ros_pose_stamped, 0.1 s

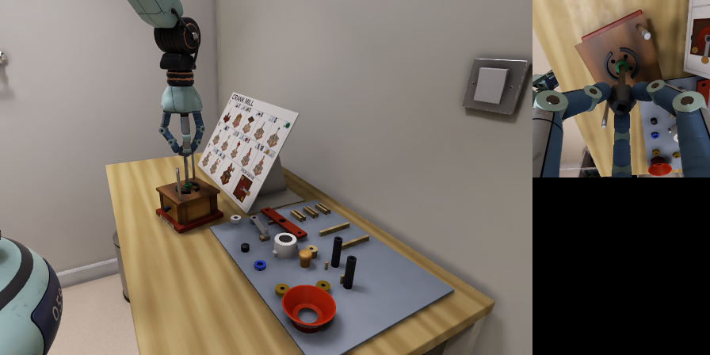R 382 256 190, -2 0 -100, 79 -61 -1, 26, tips 0 -20 146, 18 11 146, -19 12 146. Base. Camera 210 -494 428, 43 81 -39, 89 -46 3
pose: {position: {x: 0.3819, y: 0.2563, z: 0.1897}, orientation: {x: -0.898, y: -0.440, z: 0.008, w: 0.002}}
gripper: {position: 0.0263}
thumb: {thumb_x: 0.0000, thumb_y: -0.0204, thumb_z: 0.1464}
index: {index_x: 0.0175, index_y: 0.0107, index_z: 0.1460}
middle: {middle_x: -0.0190, middle_y: 0.0120, middle_z: 0.1465}
base: {forward: 0.0000, left: 0.0000, turn_left: 0.000}

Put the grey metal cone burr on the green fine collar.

pose: {position: {x: 0.3819, y: 0.2563, z: 0.1852}, orientation: {x: -0.898, y: -0.440, z: 0.007, w: 0.002}}
gripper: {position: 0.0115}
thumb: {thumb_x: 0.0000, thumb_y: -0.0110, thumb_z: 0.1426}
index: {index_x: 0.0064, index_y: 0.0035, index_z: 0.1405}
middle: {middle_x: -0.0058, middle_y: 0.0049, middle_z: 0.1405}
base: {forward: -0.0001, left: 0.0000, turn_left: 0.000}
